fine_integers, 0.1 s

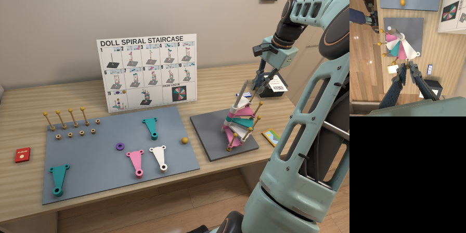R 424 -455 234, 0 0 -100, 99 10 0, 13. Base. Camera 62 152 770, 52 -37 -77, -47 -88 10
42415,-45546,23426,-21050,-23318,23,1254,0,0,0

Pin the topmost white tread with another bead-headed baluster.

42410,-45538,23439,-21048,-23316,23,2771,-7,-3,0
